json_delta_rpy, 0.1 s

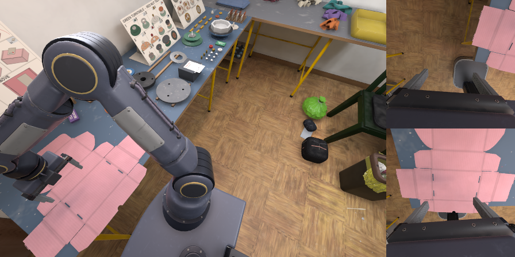R 452 -25 172, 0 0 -100, -1 -100 0, 110. L 348 307 149, 2 0 -100, -1 -100 0, 110. Base. Head -66 57. Camera 1 -62 730, 22 -50 -84, -91 -41 0

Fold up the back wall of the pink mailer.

{"right": {"position": {"x": 5.9, "y": -22.9, "z": -5.2}, "rotation": {"roll": 0.0, "pitch": 0.0, "yaw": -0.5}, "grip": 0.64}, "left": {"position": {"x": 4.0, "y": -25.7, "z": -1.5}, "rotation": {"roll": 0.5, "pitch": -1.4, "yaw": -1.1}, "grip": 0.64}}
